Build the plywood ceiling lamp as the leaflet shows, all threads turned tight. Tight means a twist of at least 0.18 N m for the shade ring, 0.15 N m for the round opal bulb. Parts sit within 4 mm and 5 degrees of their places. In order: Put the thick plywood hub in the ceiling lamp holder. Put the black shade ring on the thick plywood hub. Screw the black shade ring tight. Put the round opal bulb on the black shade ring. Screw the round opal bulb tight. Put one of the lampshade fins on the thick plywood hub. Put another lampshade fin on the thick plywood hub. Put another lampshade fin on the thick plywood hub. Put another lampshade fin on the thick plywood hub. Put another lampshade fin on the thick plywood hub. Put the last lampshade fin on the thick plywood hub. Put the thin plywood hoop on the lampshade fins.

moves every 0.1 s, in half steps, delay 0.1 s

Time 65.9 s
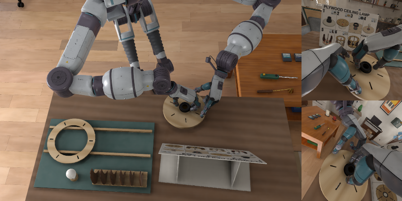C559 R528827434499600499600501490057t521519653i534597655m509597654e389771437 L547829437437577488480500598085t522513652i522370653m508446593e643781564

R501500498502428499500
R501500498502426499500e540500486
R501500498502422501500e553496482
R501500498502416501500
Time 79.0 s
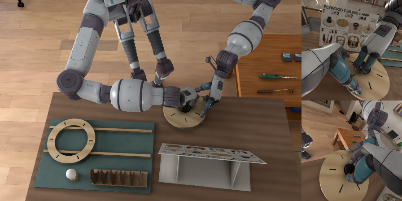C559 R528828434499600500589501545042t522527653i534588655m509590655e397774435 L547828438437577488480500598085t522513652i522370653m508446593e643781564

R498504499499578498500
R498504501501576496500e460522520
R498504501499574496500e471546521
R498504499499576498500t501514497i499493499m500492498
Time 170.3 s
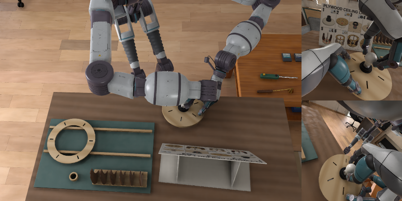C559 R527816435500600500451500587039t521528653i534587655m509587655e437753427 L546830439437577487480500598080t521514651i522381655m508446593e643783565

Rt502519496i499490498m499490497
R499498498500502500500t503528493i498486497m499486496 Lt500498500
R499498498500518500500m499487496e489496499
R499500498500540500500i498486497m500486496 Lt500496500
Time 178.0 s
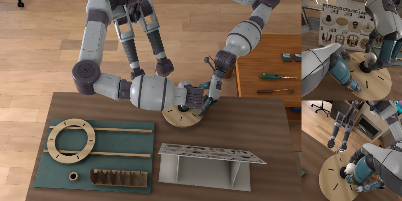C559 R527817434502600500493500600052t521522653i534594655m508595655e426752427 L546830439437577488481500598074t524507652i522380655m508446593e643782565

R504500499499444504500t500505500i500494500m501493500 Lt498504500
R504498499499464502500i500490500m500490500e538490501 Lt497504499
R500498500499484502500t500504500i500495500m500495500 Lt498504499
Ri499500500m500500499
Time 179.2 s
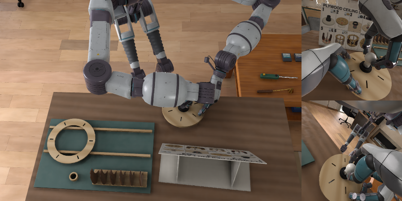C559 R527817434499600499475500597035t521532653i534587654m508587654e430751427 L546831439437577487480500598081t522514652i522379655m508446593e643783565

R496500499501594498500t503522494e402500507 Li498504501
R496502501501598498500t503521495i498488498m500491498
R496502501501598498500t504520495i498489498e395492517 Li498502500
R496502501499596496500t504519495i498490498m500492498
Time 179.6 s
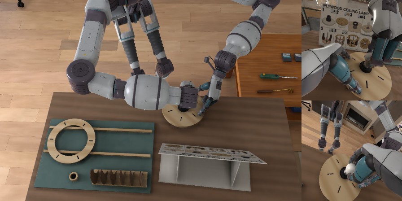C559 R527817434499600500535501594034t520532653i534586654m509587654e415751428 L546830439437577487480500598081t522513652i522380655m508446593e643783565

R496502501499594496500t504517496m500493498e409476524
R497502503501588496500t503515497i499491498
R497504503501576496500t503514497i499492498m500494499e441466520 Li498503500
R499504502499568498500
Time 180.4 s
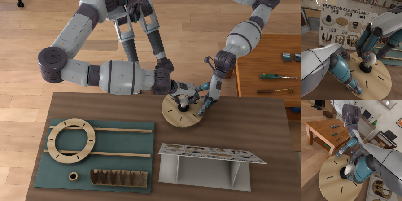C559 R526817435500600501600500499035t521531653i534587655m509587654e390737435 L546830439437577487481500598080t522513652i522380655m508446593e643783565

R501504504500562500500e489568499 Li498502500
R501504502499568498500 Li498501499
R501504502498572499500 Li498500499
R502504501498580501500 Li498499499
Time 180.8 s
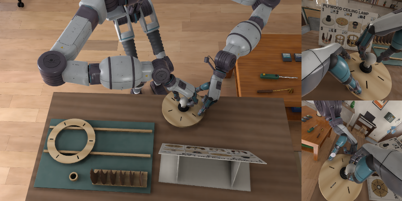C559 R526817435500600501591500459035t521531653i534587655m509587654e389746435 L546830439437577487481500598080t522513652i522380655m508446593e643783565

R504504501498586501500
R504504501498584501500e580512476 Li498501500
R504504501498578501500 Li498502501
R504504501499564502500 Li498503501
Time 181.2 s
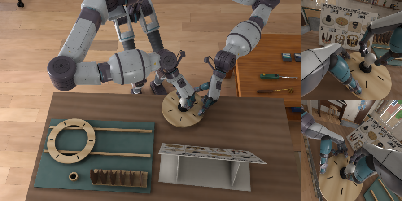C559 R527817436501600501552500414035t521531653i534587655m509587654e400750431 L546830439437577487481500598081t522513652i522379654m508446593e643783565

R504504501499548502500t504514497e565502487 Li499504501
R502502501499528502500 Li499503500
R502502499 Li498502500
R502502499499502502500 Li498501500
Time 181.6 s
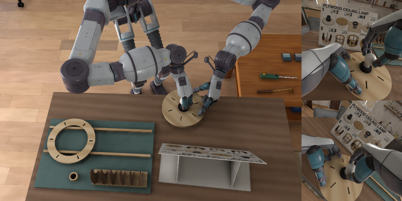C559 R527817436501600501518500402035t522531653i534587655m509587654e412751428 L546830439437577487481500598080t522513652i522380655m508446593e643783565

hold
Li498501500
hold
hold
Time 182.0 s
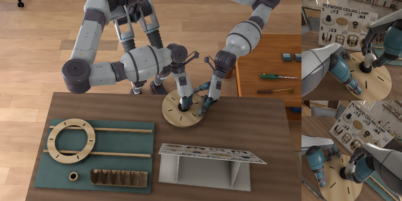C559 R527817436500600500517500401035t523531653i534587655m509587654e413751428 L546830439437577487480500598081t522513652i522379655m508446593e643783565

hold
Rt501512498i499493499m500496499 Li498500500
R501504498t500504499i500497499m500498499 Li498500499
Rt500499500i500501500m500501500
Li498499499
Ri500501500m500501500 Li498500500
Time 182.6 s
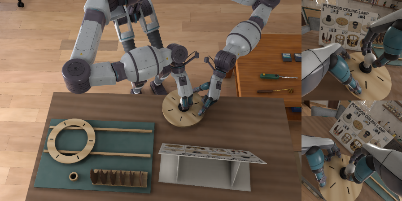C559 R527817436500600500517500401038t522530653i534588655m509587654e413751428 L546830439437577487480500598081t522513652i522378654m508446593e643783565

Rt500499500i500501500m500501500 Li498501500
Rt500498500i500503500m500503500 Li498502500
Rt500493500i500507500m500507500 Li498503500
Rt500491500i500506500m500507500
Rt499494500i500503500m500504500
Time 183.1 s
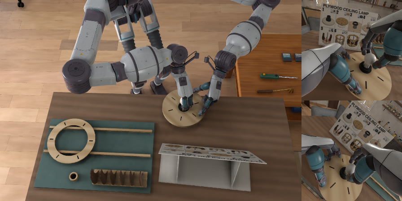C559 R527818436500600500517500401047t522525653i534593655m509592654e413751428 L546830439437577487480500598081t522513652i522379654m508446593e643783565

Rt499498500 Li499503501
Li499504501
Li499505501
Li499506501
R500502500
Li498506501
R500504500500498500500
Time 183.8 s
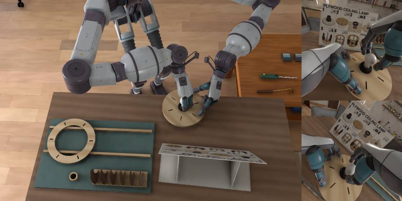C559 R527818436500600500517500401053t521521653i534595655m509595654e413751428 L546830439437577487480500598080t522513652i522380655m508446593e643783565

R499502498500482500500
R499502498500462500500
R498500499500440500500e429494515
R496500499500422500500
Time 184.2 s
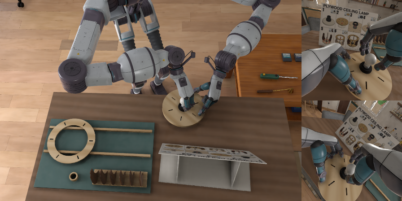C559 R527818436499600500542500409053t521521653i534595655m509595654e405750430 L546830439437577487480500598080t522513652i522380655m508446593e643783565

R496500499502414499500e411488525
R498502499502414499500
R499498496501420498500e441482520
R499498496501426498500e465468515 Li499505501
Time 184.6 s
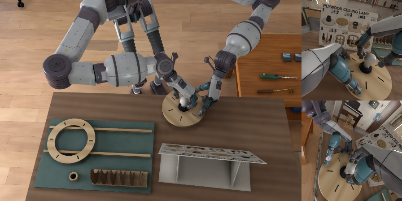C559 R527818436498600499583501445053t521521653i534595655m509595654e393749433 L546830439437577487480500598080t522513652i522380655m508446593e643783565

R499500496503432497500
R501498496504436499500
R499500496502438499500 Li499503500
R501498498502438499500e507502496
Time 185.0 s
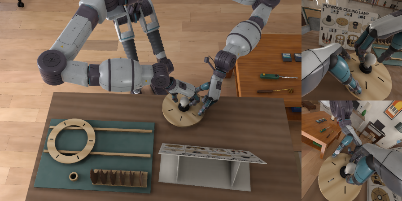C559 R526818435499600499600501491053t521521653i534595655m509595654e389744435 L546830439437577487480500598080t522513652i522380655m508446593e643782565

R499500498502438499500e519502492
R501500498502434499500
R501500498502432501500
R503500497502426501500e551530482
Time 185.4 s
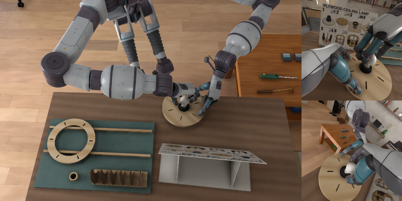C559 R526818435501600499593500538053t521521653i534595655m509595654e392746434 L546830439437577487480500598080t522513652i522380655m508446593e643783565

R503500497502414501500 Li499505501
R504500499501404502500e591522476
R504500499501402504500
R506498498501402504500e609506481 Li498505501
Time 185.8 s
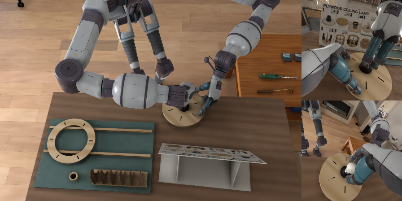C559 R526818434502600499551500586053t521521653i534595655m509595654e405752430 L546830439437577487480500598080t522513652i522380655m508446593e643783565

R504500501501402504500 Li498505501
R504500501499406504500e600494491
R504500501499414504500
R504498499499428502500t500504500i500496500m500497500e575488498
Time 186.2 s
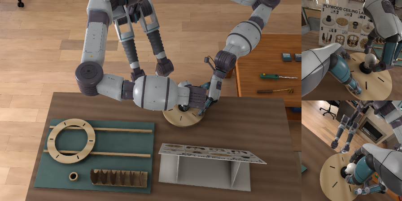C559 R527818434502600500483500599053t521521653i534595655m509595654e426753427 L546830439437577487480500598080t522513652i522381655m508446593e643783565

R504500499499446502500t500508500i500493500m500493500 Li498504500
R502500499499466502500t500505500i500490500m500490500
R500500500t500505500i499500500m500501500 Li498503500
R499498498499496502500t500504500i500502500
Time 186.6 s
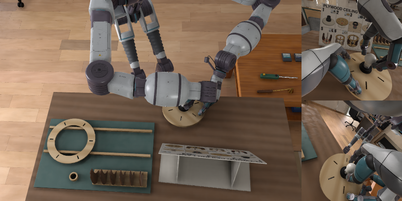C559 R527817435501600500451500587041t521527653i534589655m509589655e437752427 L546830439437577487480500598080t522513652i522380655m508446593e643783565

hold
Rt500499500i500498500m500498500
Rt500505499i499494499m500494499 Li499503501
R499498498500510500500t500501500i500498500m500499500
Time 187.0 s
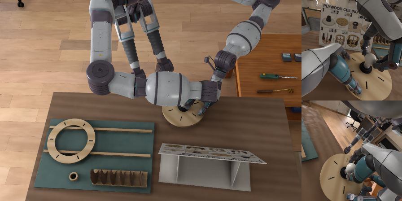C559 R527817434500600500450500587041t521530653i534590655m509592655e438752427 L546830439437577487480500598080t522513652i522381655m508446593e643783565

R499500498500530500500i500498500m500499500e477498499
R499500498500552500500t501511498i499493499m500494499 Li499503500
R498500499500572500500t502522494i499488497m500488497e435504501 Li499502500
R497500497499588498500t503526492i498486497m500487496 Li499502500
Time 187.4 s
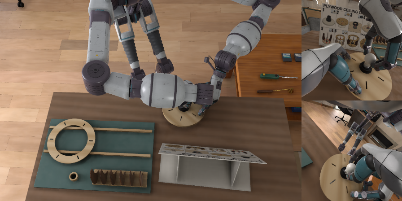C559 R527817434500600500476500597036t521532653i534588655m509590654e433752426 L546830439437577487480500598080t522513652i522381655m508446593e643783565

R498500499501596498500t502523493i498487497m499489496e404502508
R496502499501598498500t502522494i498487497m499488496 Li499502500
R498502499501598498500t502520494m499489497e396492517
R498502501501596496500i499488497
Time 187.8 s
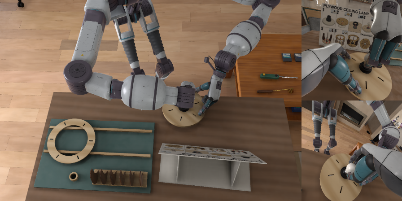C559 R527817435498600500553501585034t521533653i534588655m508589654e410752429 L546830439437577487480500598080t522513652i522380655m508446593e643783565

R498502499499594496500t502519495i499489498m500490498e404478523 Li499502500
R498502499499586496500t501518496m500491498
R500502500499576496500i498490498e443466519 Li499503501
R499502498499568496500t501517496
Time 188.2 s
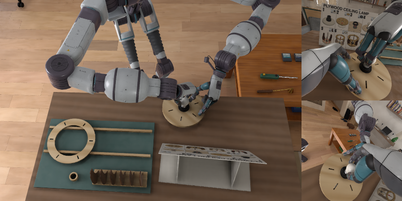C559 R526817435499600500593501537035t521533653i534587655m509589654e394746433 L546830439437577487480500598081t522513652i522379655m508446593e643783565

R499502498499562496500t501515496i498491498m500492498 Li499505501
R500502500499560498500i499492498m500493498e482466510
R500502500499558498500t501514497e483488507
R500502500499558498500e487530504
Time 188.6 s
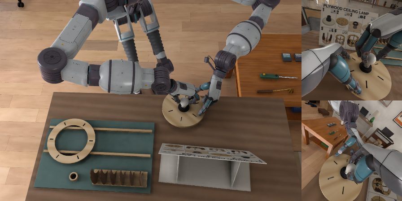C559 R526817435500600500600500493035t521533653i534587654m509589654e389740435 L546830439437577487480500598080t522513652i522380655m508446593e643783565

R500502500499564498500e490568501 Li499505501
R500504500499570498500
R502502499499576498500
R502502499498582501500
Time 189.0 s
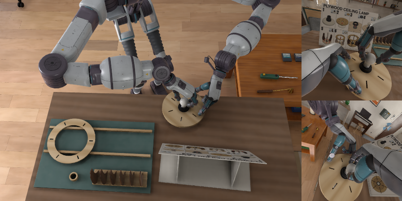C559 R527818436501600501584500445035t521533653i534587654m509589654e390750434 L546830439437577487480500598080t522513652i522380655m508446593e643783565

R502504499498586501500 Li499503500
R502502499498584501500e578512476 Li498503500
R502502499499578502500
R502502499499562502500e574502482 Li498505501
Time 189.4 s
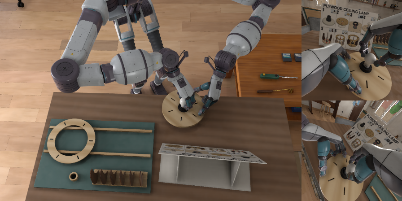C559 R527818436501600501537500407035t521533653i534587654m509589654e405754430 L546830439437577487480500598080t522513652i522380655m508446593e643783565

R502502499499544502500 Li499506502
R500502500499524502500
Li498503500
Li498501499
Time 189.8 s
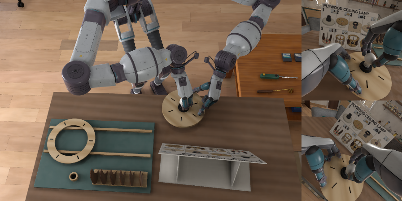C559 R527818436501600500516500401035t521533653i534587654m509589654e412754428 L546831439437577487480500598080t522513652i522381656m508446593e643783565

Li498499499
Li498498499
Li498500500
hold
Rt503514497
Rt502509498i499495499m500495499 Li498499499
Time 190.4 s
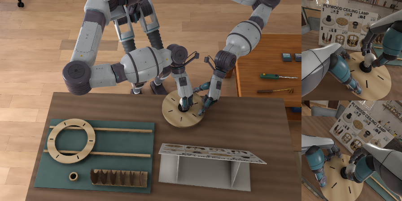C559 R527818436500600500517500401035t521533653i534587654m509589654e413754428 L546830439437577487480500598080t522513652i522380655m508446593e643783565

Rt500502500i500499500m500499500
Rt499500500i500501500m500501500
Rt499499500
Ri500501500m500501500 Li498500500
Rt500499500m500501500 Li498501500
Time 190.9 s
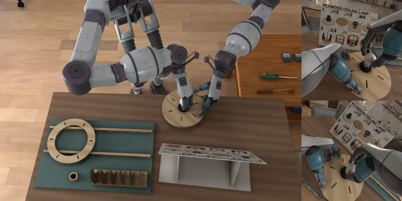C559 R527818436500600500517500401038t521531653i535589655m509591655e413754428 L546830439437577487480500598081t522513652i522379655m508446593e643783565

Rt500496500i500504500m500504500
Rt500490500i499507500m500507500 Li498502500
Rt500490500i499507500m500505500
Rt500494500i499503500m500502500
Ri500499500m500498500 Li499503501
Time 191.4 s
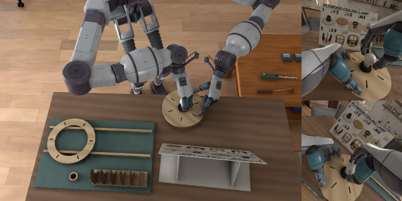C559 R527818436500600500517500401052t521523653i534595655m509597655e413754428 L546830439437577487480500598081t522513652i522379655m508446593e643783565

Rt501500500m500497500
hold
R499502498
R499504498
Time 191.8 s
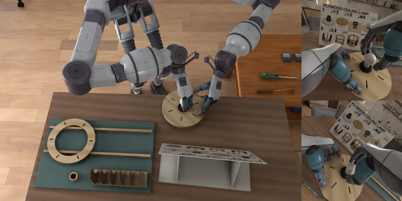C559 R527818436500600500517500401053t521521653i534594655m509594655e413754428 L546830439437577487480500598080t522513652i522380655m508446593e643783565

Li498502500
R499502498500494500500
R499502498500476500500 Li498501500
R499502498500456500500
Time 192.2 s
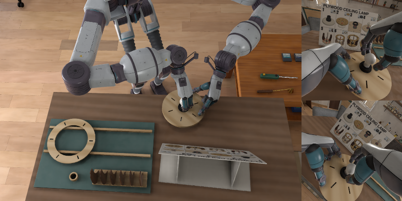C559 R527819436500600500524500403053t521521653i534594655m509594655e410754429 L546830439437577487480500598080t522513652i522380655m508446593e643783565

R498500499500434500500e430486517
R498500499500418500500
R498500499502412499500e413486524 Li498500499
R497500497501414498500
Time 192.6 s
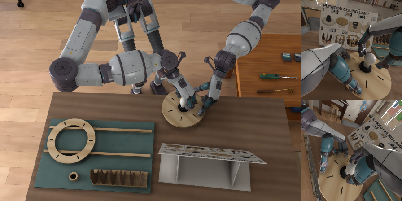C559 R527819436498600500566501425053t522521653i534594655m509594655e399752431 L546830439437577487480500598080t522513652i522380655m508446593e643783565

R499498496501422498500e447480518 Li498499499
R499500498503428497500e474450512 Li498500500
R499500498504432499500e494426506 Li498501500
R501500496502436499500e501446502
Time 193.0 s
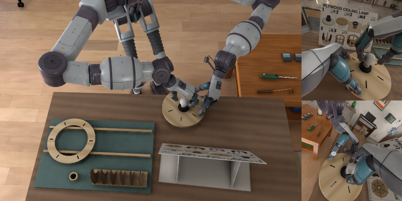C559 R526819436499600499598501479052t522521653i534594655m509594655e389742435 L546830439437577487480500598081t522513652i522379655m508446593e643783565

R501500496501440498500 Li499503501
R501502496504442499500 Li499505501
R501500496504440499500
R502500499502436501500 Li498502500
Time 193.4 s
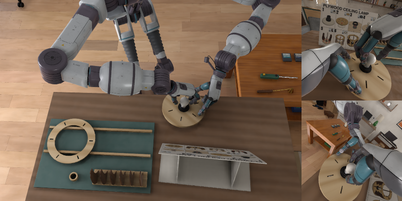C559 R526818435500600499599500517052t522521653i534594655m509594655e390741435 L546830439437577487480500598080t522513652i522380655m508446593e643783565

R502500499502434501500e542532485 Li498502500
R501500498502424501500 Li498503501
R503500497501410502500e575530477
R504504499501404502500 Li499502500
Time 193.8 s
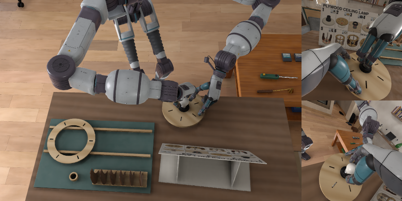C559 R526818434501600499570500572052t522521653i534594655m509594655e402750431 L546830439437577487480500598080t522513652i522380656m508446593e643783565

R506500498501402502500e598514479 Li499501499
R504498499501402504500 Li498500499
R504498499501402504500e611498487
R504500501499408504500 Li498500500
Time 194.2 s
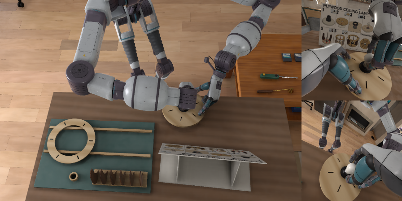C559 R527818434502600500505500600052t522521653i534594655m509594655e422753427 L546830439437577487480500598081t522513652i522379655m508446593e643783565

R504500501499416504500i500499500m500499500e589490496 Li498501500
R502504501499432504500t500504500i500496500m500495500
R502500499499450504500t500508500i500492500m500494500 Li498502500
R501500498499470502500t500510500i500495500m500494500
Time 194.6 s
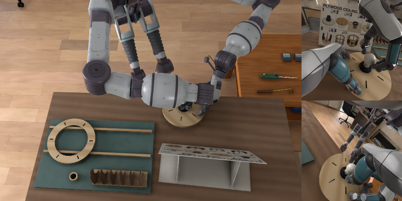C559 R527818434501600501459500591048t522523653i534592655m509591655e434752427 L546831439437577487481500598081t522513652i522379655m508446593e643783565

R502500499t500504500i500495500m500494500
Rt500504500i500495500m500500499e506490500 Li498503501
R499498498t500505498i499496499m500496498
Rt501516496i499493498m500492497 Li499504501
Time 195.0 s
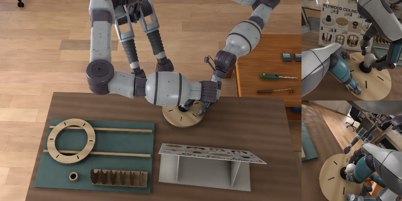C559 R527818434501600500451500587038t522529654i534587655m509589655e437751427 L546830439437577487480500598081t522513652i522379655m508446593e643783565

Rt501519495i499491498m500489497
R500498500500514500500t501515497i499493499m500492498 Li499502500
R500498500500532500500m500491498
R498500499500556500500m499492498e454504499 Li498501500
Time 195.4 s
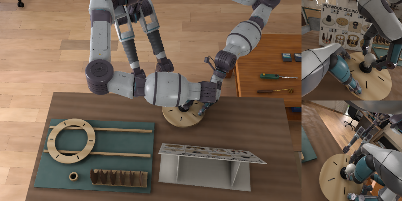C559 R527818434500600500457500590035t521531653i534586655m509588654e437751427 L546830439437577487480500598080t522513652i522380655m508446593e643783565

R498500499500576500500i499493498 Li498501500
R498500499499590498500m499491498e411504504
R498500499501596498500t502516496i499492498
R498500499501598498500e393496514 Li498501500
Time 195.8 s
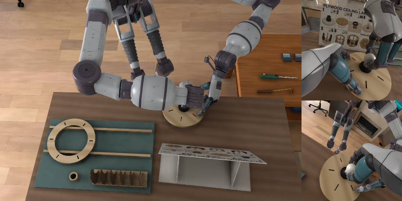C559 R527818435499600499514501599035t521531653i534586654m508587655e424752427 L546830439437577487480500598081t522513652i522379655m508446593e643783565

R498502499501598498500
R498502499499596496500e400482522 Li498500500
R498502499499592496500t502515496 Li498500499
R498502499499584496500e427468522
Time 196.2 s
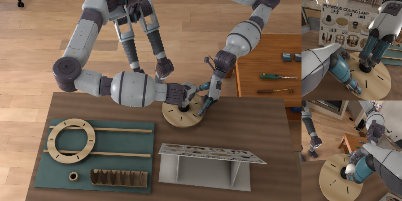C559 R527818435499600499575501566035t521531653i534586654m508587655e404750430 L546830439437577487480500598081t522513652i522379655m508446593e643783565

R498502501501574496500 Li499500499
R498502501499566498500e463458515
R498502501499562498500 Li499501500
R498502501499560498500 Li499502501
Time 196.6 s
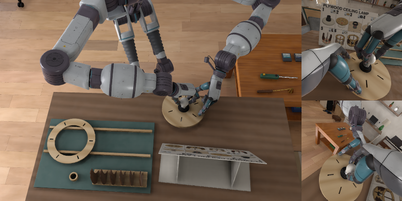C559 R527818435499600500598501518035t522531653i534586654m508587655e392742434 L546830439437577487480500598081t522513652i522378654m508446593e643783565

R498502501499558498500e485496507 Li499503501
R499502502498558501500e488536502 Li499504501
R499502502498564501500e491564499 Li499505501
R500502500500572500500 Li498505501
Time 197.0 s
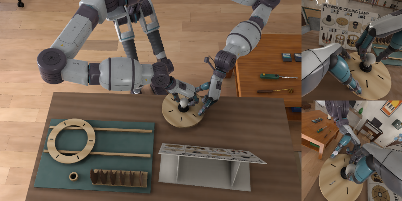C559 R527818435500600500597500474035t521531652i534586654m508587655e389742435 L546831439437577487480500598081t522513652i523379655m508446593e643783565

R500502500500578500500 Li498505501
R501502502498584501500
R501502502498586501500 Li498503500
R502502501498584501500e585508476
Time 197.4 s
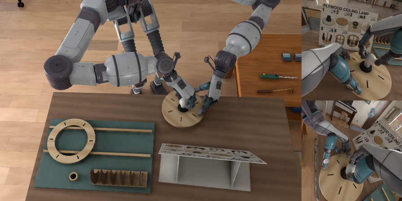C559 R527818435501600501566500425035t522531653i534586655m508587655e394750433 L546830439437577487480500598080t522513652i522380655m508446593e643783565

R502502501499574502500 Li498502500
R501502502497558503500 Li498503501
R501502502499540502500 Li498502500
R501502502499520502500
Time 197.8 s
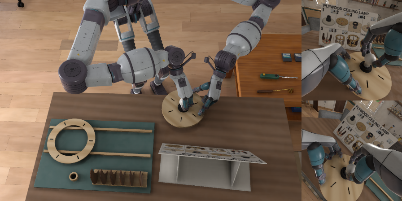C559 R527818435501600500522500402035t522531653i534586655m508587655e409752429 L546830439437577487480500598080t522513652i522380656m508446593e643783565

hold
Rt500514497
Li498503501
Li498504501
